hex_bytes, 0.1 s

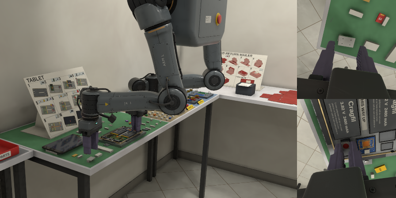R -40 550 1521, 1 100 0, -86 0 51, 12. L -207 530 1216, 0 100 0, 37 0 93, 40. Base. Camera 583, 1 26 97, 100 -3 0

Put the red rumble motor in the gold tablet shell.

7FE80181C7E980D7E3D3C800800800800800800927800800800
